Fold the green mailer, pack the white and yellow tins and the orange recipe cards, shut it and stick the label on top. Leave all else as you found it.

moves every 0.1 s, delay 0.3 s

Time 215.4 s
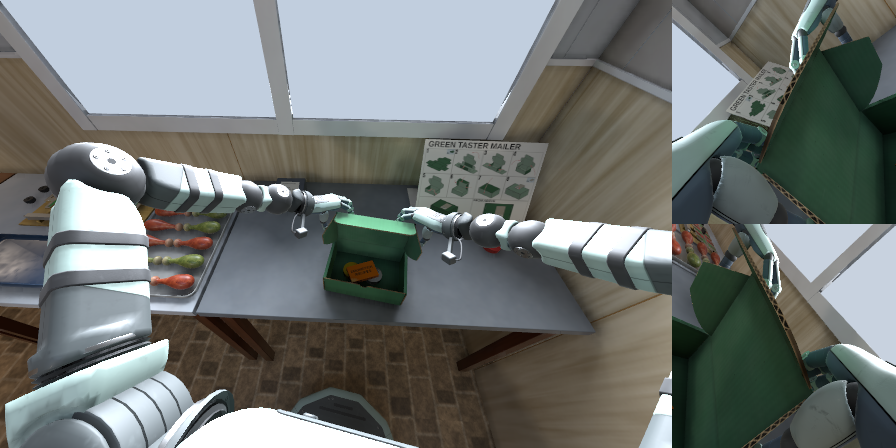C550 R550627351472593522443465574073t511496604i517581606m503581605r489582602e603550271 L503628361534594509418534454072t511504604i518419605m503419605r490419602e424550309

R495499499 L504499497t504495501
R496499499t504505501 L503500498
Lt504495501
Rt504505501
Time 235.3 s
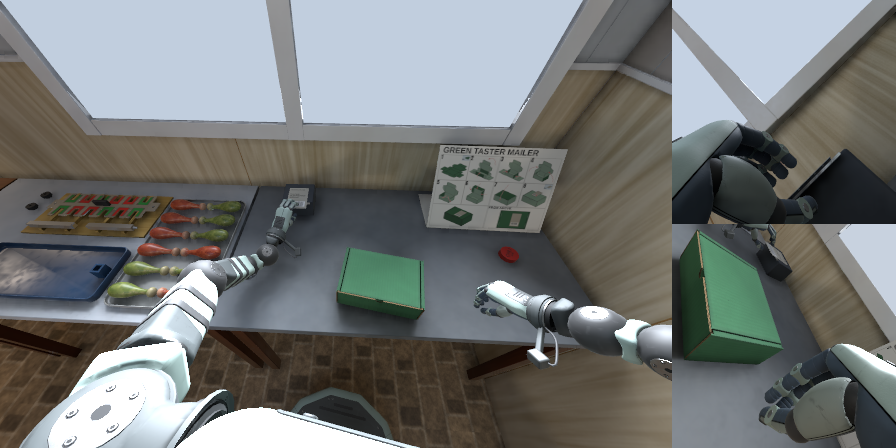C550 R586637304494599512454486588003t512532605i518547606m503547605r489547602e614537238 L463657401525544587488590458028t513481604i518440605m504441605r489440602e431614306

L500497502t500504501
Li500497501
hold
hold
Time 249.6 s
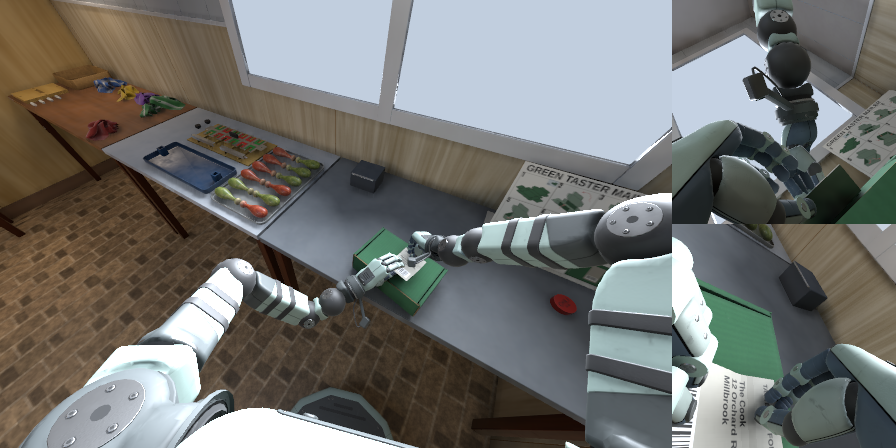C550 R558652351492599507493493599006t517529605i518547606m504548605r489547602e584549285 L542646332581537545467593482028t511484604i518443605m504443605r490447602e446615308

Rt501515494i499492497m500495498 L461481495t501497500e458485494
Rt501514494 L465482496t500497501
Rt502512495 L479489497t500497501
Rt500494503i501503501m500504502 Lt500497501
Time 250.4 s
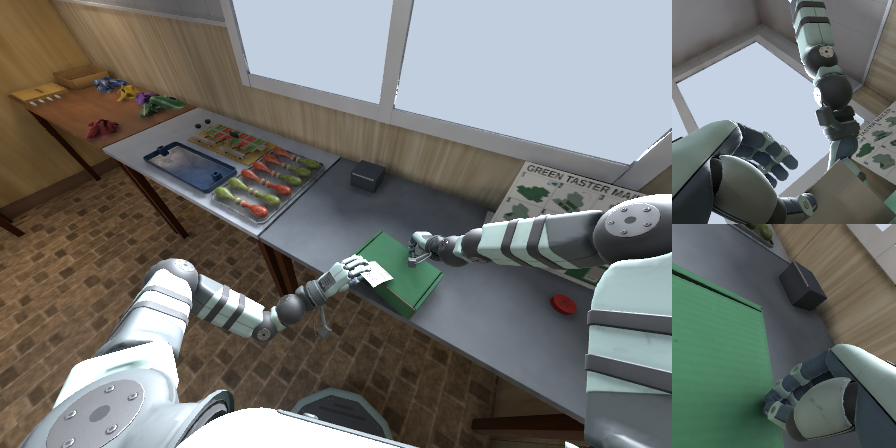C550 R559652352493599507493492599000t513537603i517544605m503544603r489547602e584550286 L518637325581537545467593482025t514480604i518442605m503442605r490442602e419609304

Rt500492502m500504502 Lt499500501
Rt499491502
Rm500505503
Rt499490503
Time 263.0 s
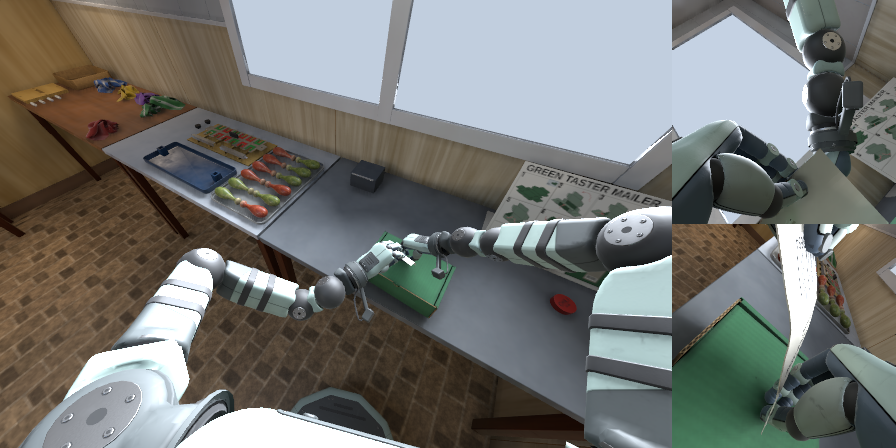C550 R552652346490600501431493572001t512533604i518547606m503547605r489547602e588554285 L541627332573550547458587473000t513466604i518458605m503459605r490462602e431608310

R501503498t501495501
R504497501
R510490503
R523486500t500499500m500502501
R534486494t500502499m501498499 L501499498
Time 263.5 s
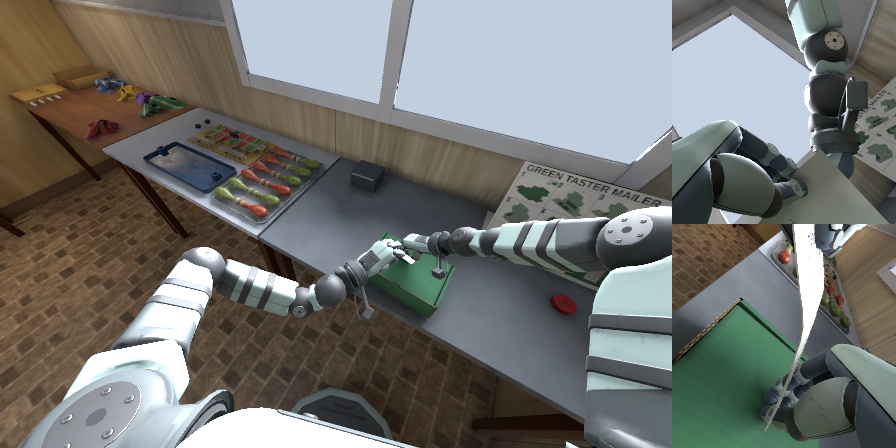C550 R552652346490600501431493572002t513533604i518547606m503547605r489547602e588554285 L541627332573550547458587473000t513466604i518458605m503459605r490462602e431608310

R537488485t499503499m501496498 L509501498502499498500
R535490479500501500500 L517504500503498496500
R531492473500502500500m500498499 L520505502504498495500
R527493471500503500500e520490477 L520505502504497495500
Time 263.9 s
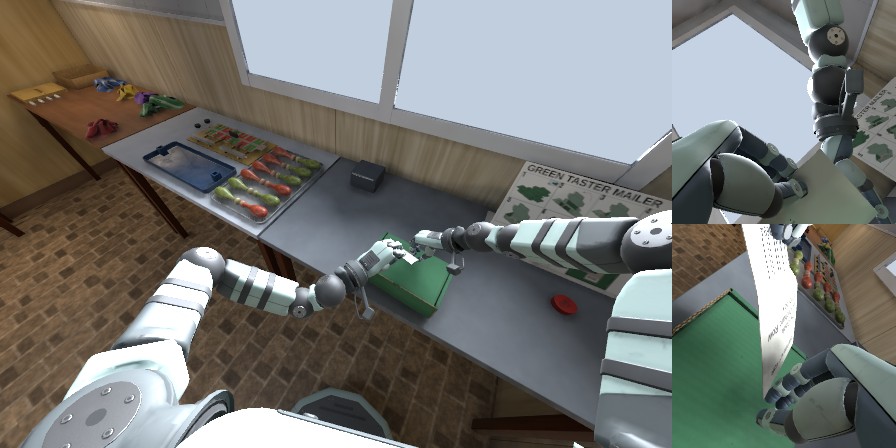C550 R562648346490600500431493572007t513529605i518547606m503550607r489547602e592551281 L541627332573550547458587473000t513466604i518458605m503459605r490462602e431608309

R515495481 L519505501503497495500
R504498493 L518505501503498495500e523517491
L510503501
hold
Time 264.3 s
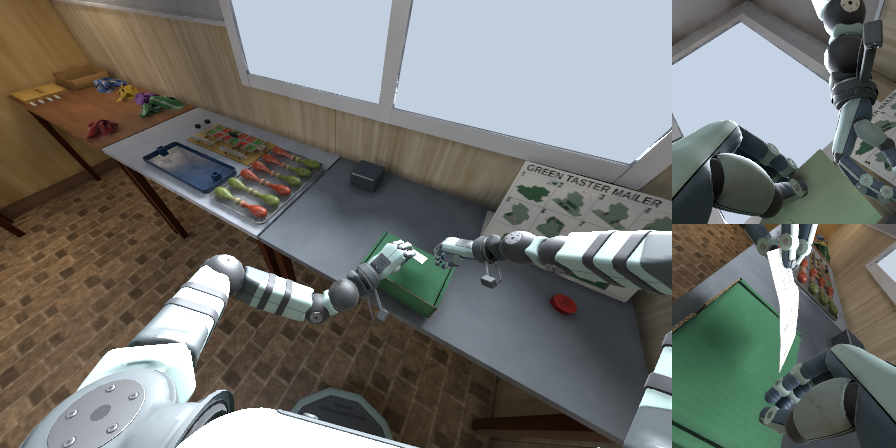C550 R576644335490600501433493574003t512531604i518547606m504547605r489547602e600546271 L549629333574542552465591476000t513466604i518458605m503459605r490462602e441614308

hold
hold
hold
hold
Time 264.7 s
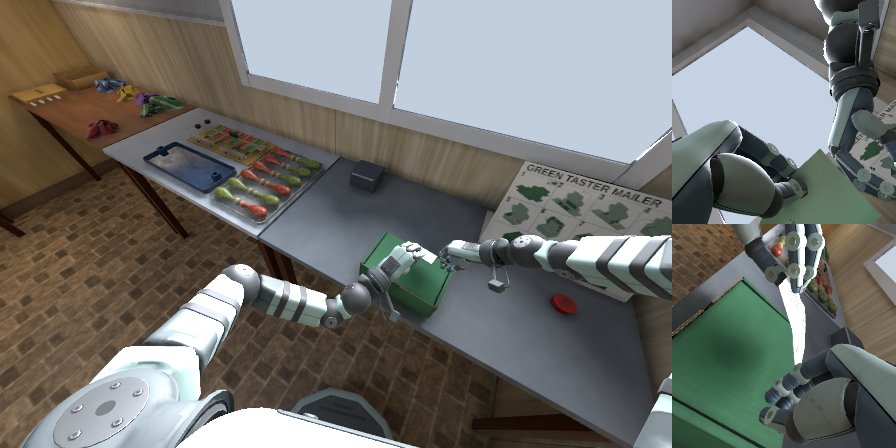C550 R577644334490600501433493574003t512531604i518547606m504547605r489547602e601546270 L554630334575537554470593478000t513466604i518458605m503459605r490462602e447619306

hold
R498499499
hold
L499499499
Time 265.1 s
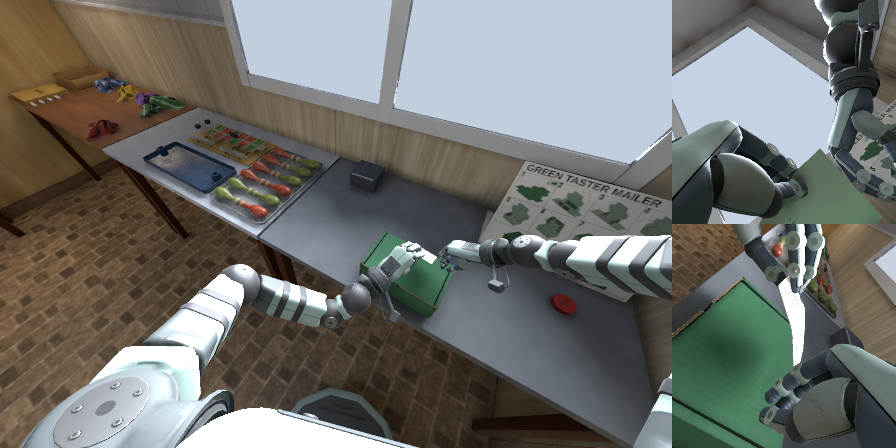C550 R577644334490600501433493574003t512531604i518547606m504547605r489547602e601546270 L554630333575537554470593478000t513466604i518458605m503459605r490462602e447619306

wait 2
L500512499500498499500t502488495m500505497
L501525499500497499500
L500526497500497500500
L498518496
L495516495
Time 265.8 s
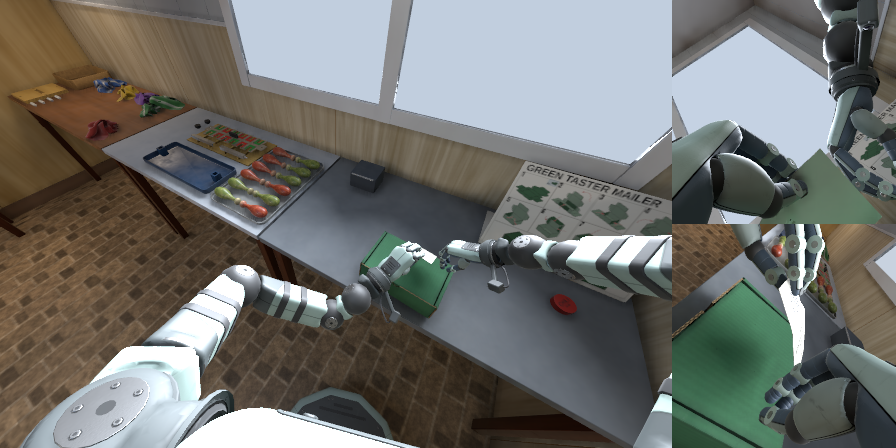C550 R577644334490600501433493574003t512531604i518547606m504547605r489547602e601546270 L555632334575537555470593478000t513466604i518458605m503459605r490462602e448620305

L494515494
L494515493
L495513493
L497508495
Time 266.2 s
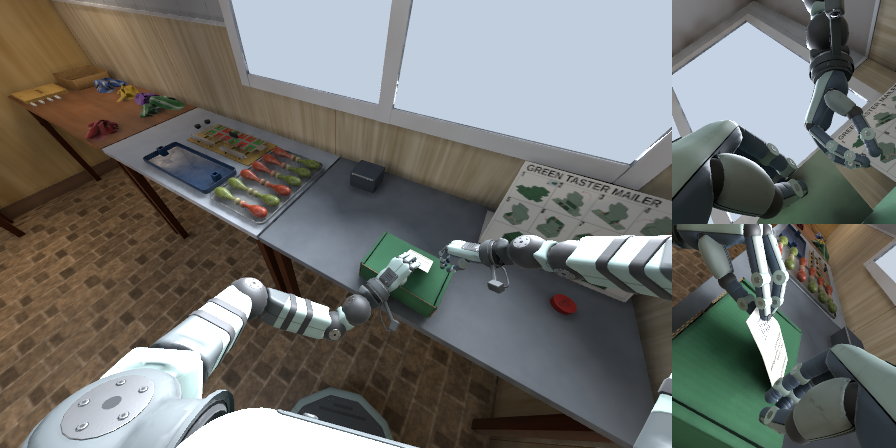C550 R577644334490600501433493574003t512531604i518547606m504547605r489547602e601546270 L554642333573537557471593477000t513467604i518458605m503459605r490462602e451625301

hold
hold
hold
hold
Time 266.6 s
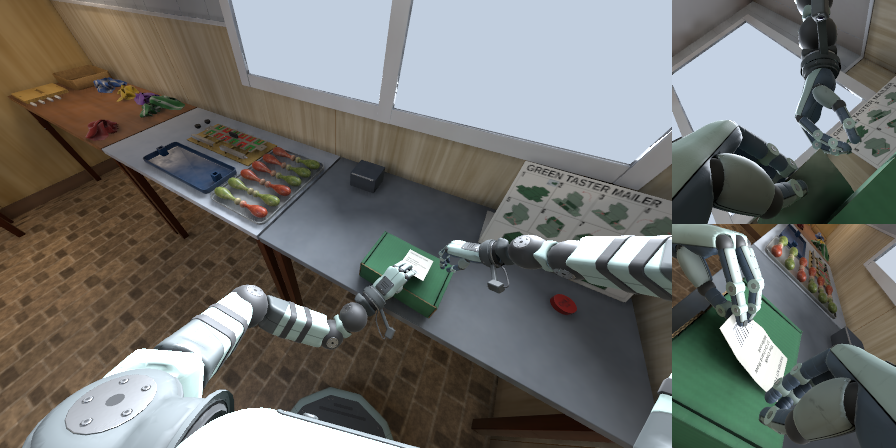C550 R577644334490600501433493574003t512531604i518547606m504547605r489547602e601546270 L553647330573537557471593477000t513467604i518458605m503459605r490462602e451628298

L498499500
L498498500
L498498499
hold
hold
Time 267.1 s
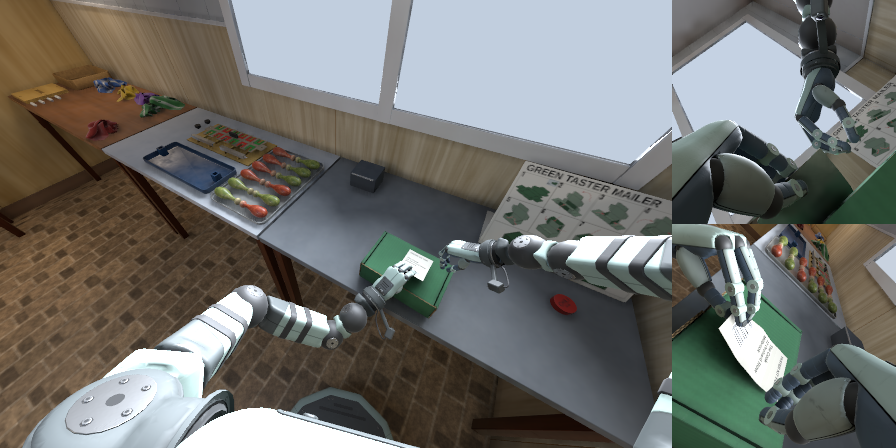C550 R577644334490600501433493574003t512531604i518547606m504547605r489547602e601546270 L552647330573537557471593477000t513467604i518458605m503459605r490462602e451628298

R481502511500499500500 L499501499
R465507523500498500500 L499502499
R463514524500498500500 L498503499
R471517519500498500500 L497503499
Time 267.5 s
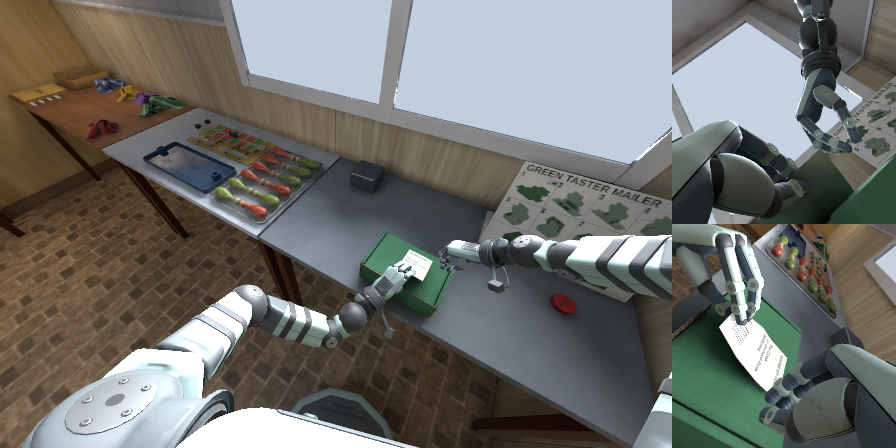C550 R576644335490600501433493574003t512531604i518547606m504547605r489547602e601546271 L552647330573537557471593477000t513467604i518458605m503459605r490462602e451628299

R485513509
R495509501 L500500498
R500507499
R500507499
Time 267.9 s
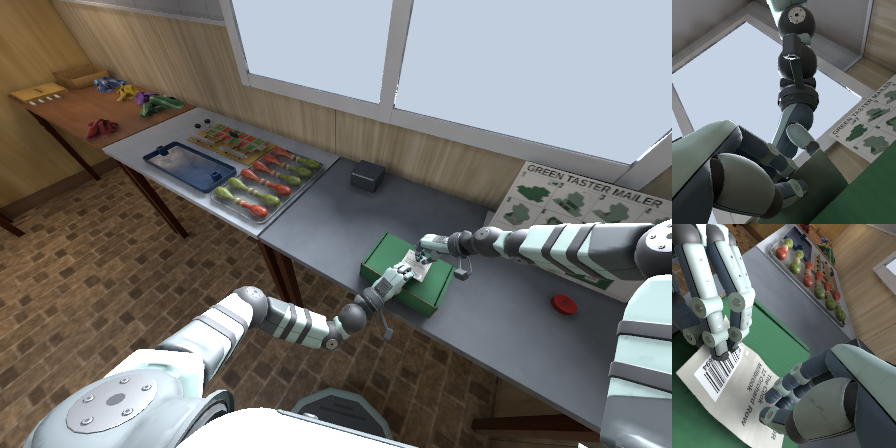C550 R562651344490600500430493572003t512531604i518547606m504547605r489547602e593553281 L552649330573537557471593477000t513467604i518458605m503459605r490462602e452628297

hold
hold
hold
hold
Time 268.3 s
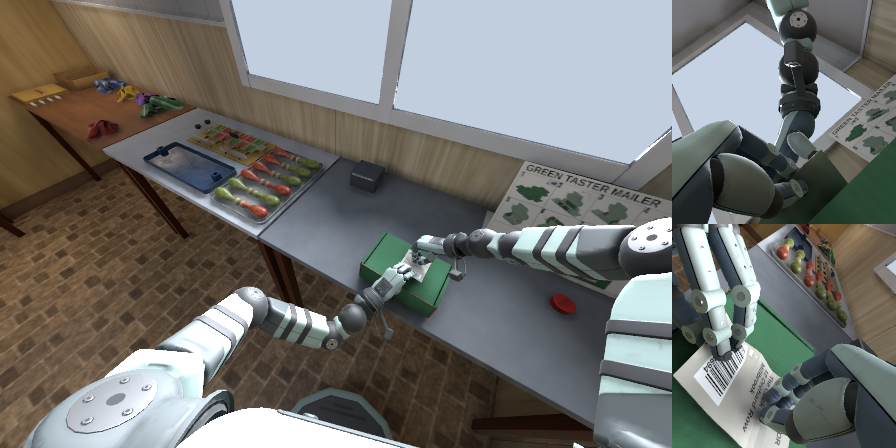C550 R562652345490599501431492572003t513531604i518547606m504547605r489547602e593555282 L552649330573537557471593477000t513467604i517458605m503459605r490462602e451629298

Rm500501501
hold
hold
Rt499501500 L500496500498500502500t500494498i500504499m501502499
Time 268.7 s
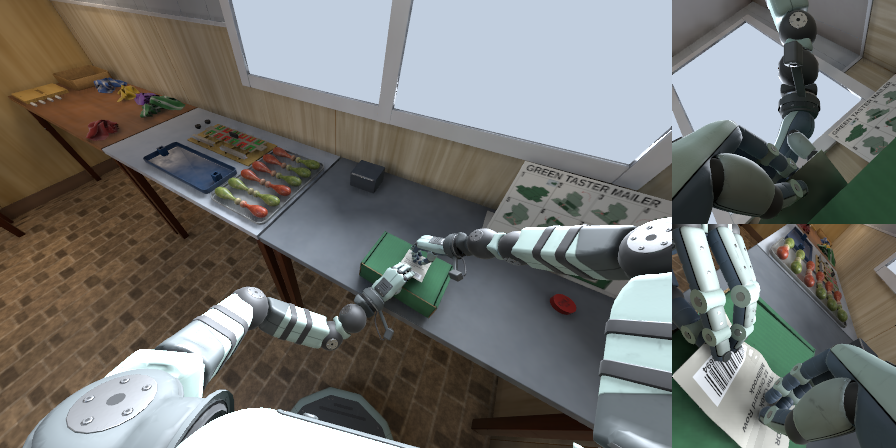C550 R562652345490599501430493571003t513531604i518547606m504547605r489547602e593555282 L552649330573537557471593477000t513467604i517458605m503459605r490462602e452629298

L502493501496500505500t499500500i500501500m500501500
Rm499501501 L503493502494500508500t500501500i500499500m500499500r500499500
L503495503491500511500i500499500e491486512
Rt499502500m499502501 L504497503490500513500t501501500i500496501m500498500r500498500
L504499503490500513500i500497500r500498500
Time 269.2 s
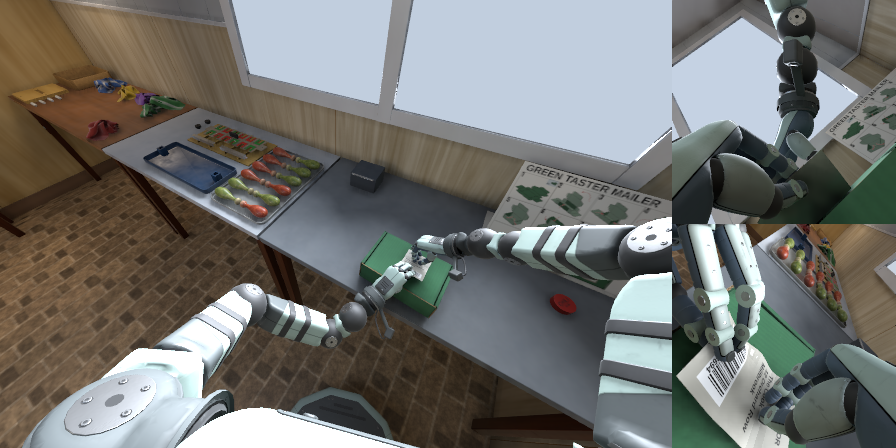C550 R562652345490599501430493571003t513531604i518547606m504546605r489547602e593555283 L553648331572541556468591474000t513467604i518457606m503459605r490462602e451627300

Rt500502500 L504499503490500513500t501504500i500492500m500494500r500494500
Rm500502501 L504500502489500513500t501509500i500485499m500489500r500488501
L504500501489501514500t502514499i500484499m500487500r500486500
L503501501490501514500t502514499i500489499m500489500r500490500
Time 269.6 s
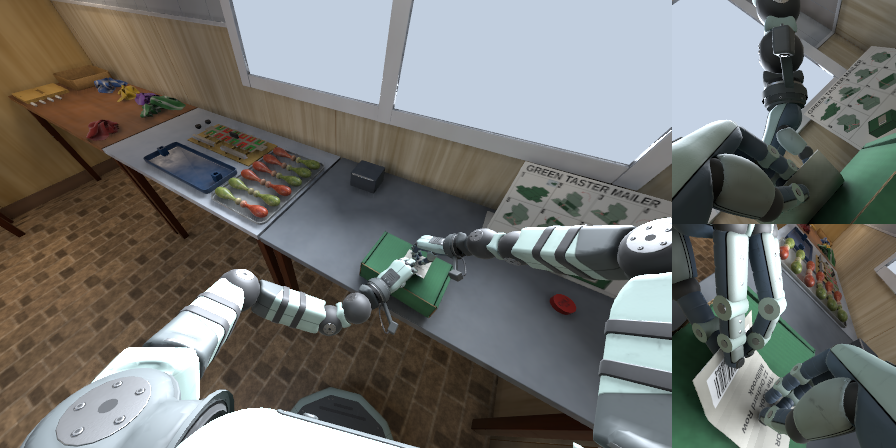C549 R562652345490600501430493571003t512531605i518547606m503547605r489547602e593555283 L554647332562561549452579462000t512470604i517457606m503457605r490460602e447620306

L502502500489500514500t502511499i500496500r500491500e501487507
Rm501502502 L501503499488500514500
L501503499489500515500t501503500
L500503499489500515500t500498500i500501500
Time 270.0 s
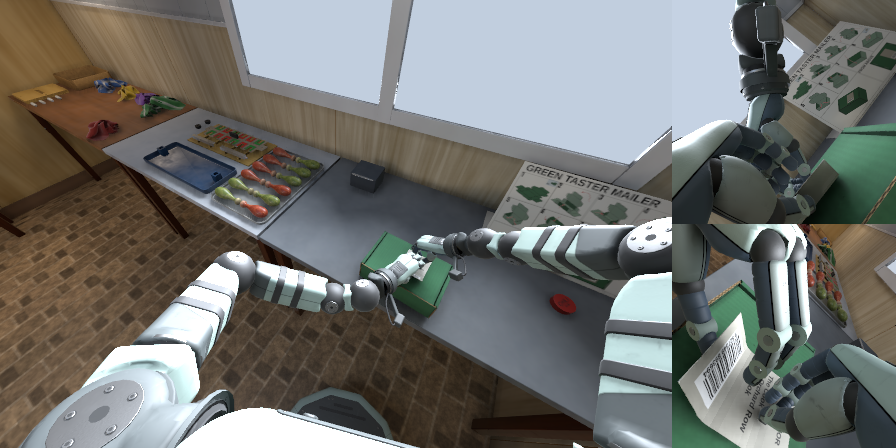C549 R562652345490600501430493572003t513532605i518547606m503547605r489547602e593555283 L555648332546581536436559450029t513484604i517441605m503444605r490446602e447610312

R500506498 L499502499489501513500t500494501
Rm500503501 L498503498491501511500t499492501e517500499
Rt498501499 L497502497495500507500
L496501495
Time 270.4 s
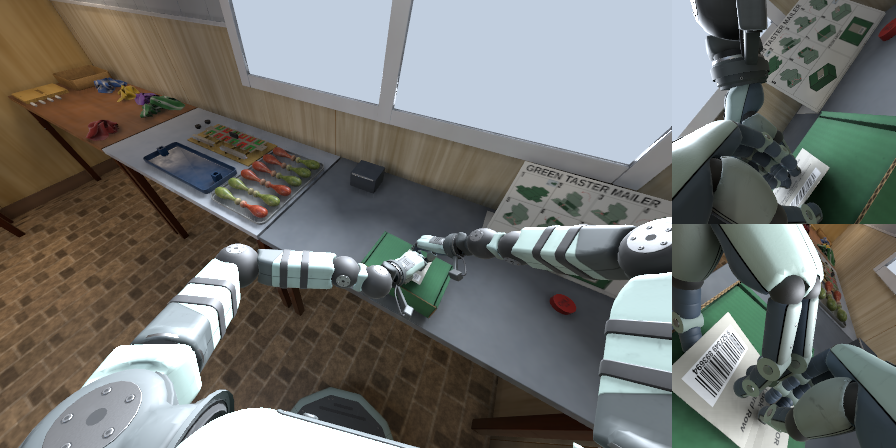C550 R562652345490599501431492572002t513532605i518547606m504546605r489547602e593555283 L555649332528594521427535442032t513487603i517442605m503442605r490442602e452608313

L495500495t500498500
Rm499503502 L495500496
hold
L499500499
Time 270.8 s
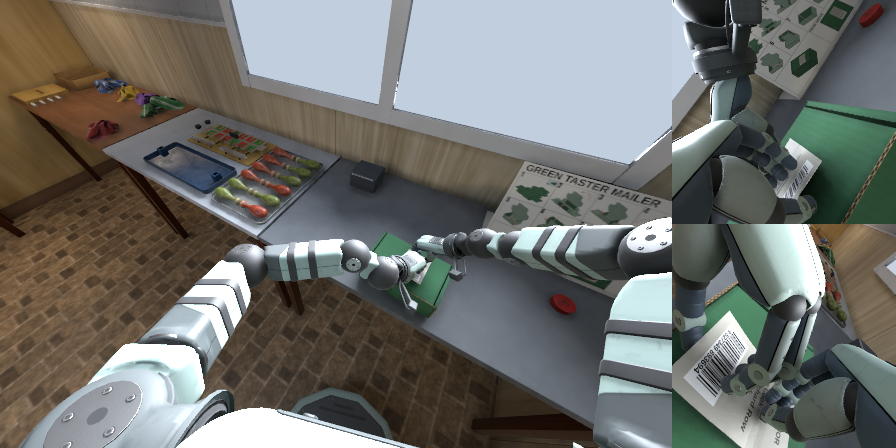C550 R562652345490599501431492572002t513533604i518547606m504547605r489547602e593555283 L554650330520597515424525440026t513480604i517442605m503442605r490442602e454608312

Rt499500500
Rm500504502
hold
hold
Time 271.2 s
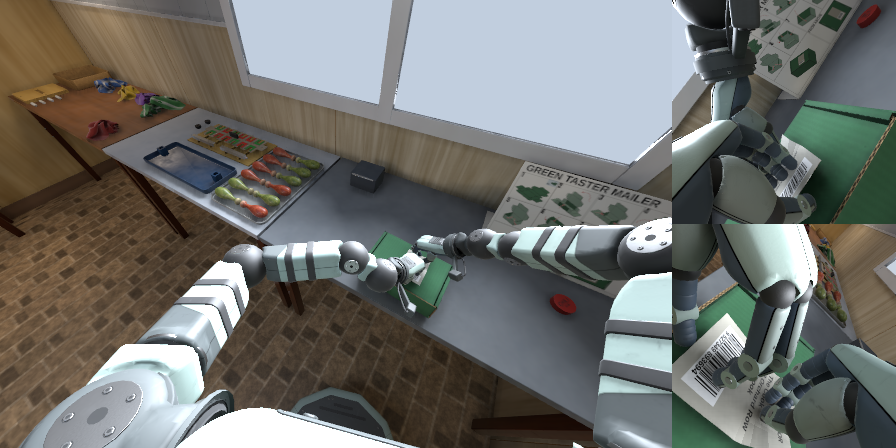C550 R562652345490599501431492572002t512532604i518547606m503546605r489547602e593555283 L553650329520597515424525440025t513479604i517442605m503442605r490442602e453608312

Rt499499501 L500500500
hold
hold
hold
